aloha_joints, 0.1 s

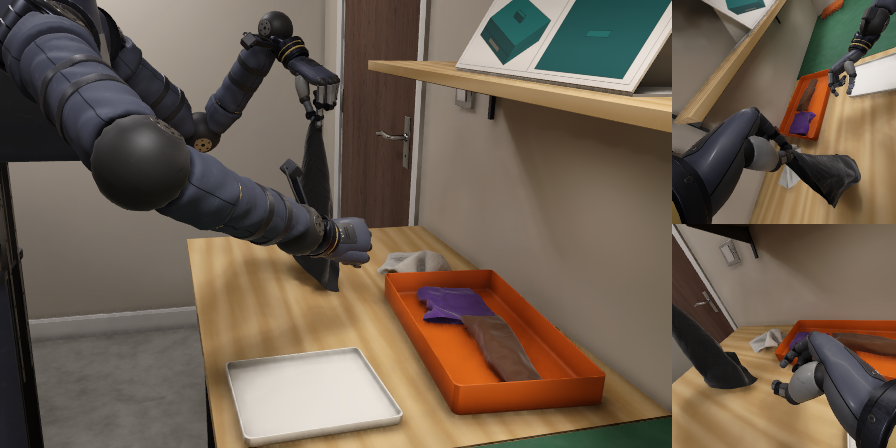R joints 53 62 -90 107 42 2 82, 492 -122 160, -3 82 -58, 99 11 10, 12, tips 15 28 124, 15 66 125, 7 44 74, -10 41 66, -21 39 59. L joints 40 29 -15 118 62 -96 -5, 506 142 338, 9 -11 -99, -63 77 -14, 0, tips 15 -39 125, 17 -50 125, 6 -45 62, -10 -43 56, -22 -42 51. Torso joints 793. Base. Camera 265 -1173 520, 20 94 -28, 98 -20 2
[0.701, 0.504, -0.268, 2.055, 1.081, -1.675, -0.085, 0.00, 0.015, -0.039, 0.125, 0.017, -0.050, 0.125, 0.006, -0.045, 0.062, -0.010, -0.043, 0.056, -0.022, -0.042, 0.051, 0.925, 1.075, -1.564, 1.859, 0.733, 0.029, 1.431, 0.12, 0.015, 0.028, 0.124, 0.015, 0.066, 0.125, 0.007, 0.044, 0.074, -0.010, 0.041, 0.066, -0.021, 0.039, 0.059, 0.793, 0.000, 0.000, 0.000]

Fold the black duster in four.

[0.707, 0.502, -0.270, 2.057, 1.083, -1.680, -0.080, 0.00, 0.018, -0.062, 0.116, 0.021, -0.029, 0.116, 0.006, -0.045, 0.062, -0.011, -0.042, 0.057, -0.021, -0.041, 0.052, 0.925, 1.075, -1.564, 1.859, 0.733, 0.029, 1.431, 0.12, 0.015, 0.028, 0.124, 0.015, 0.066, 0.125, 0.007, 0.044, 0.074, -0.010, 0.040, 0.066, -0.022, 0.039, 0.058, 0.793, 0.000, 0.000, 0.000]
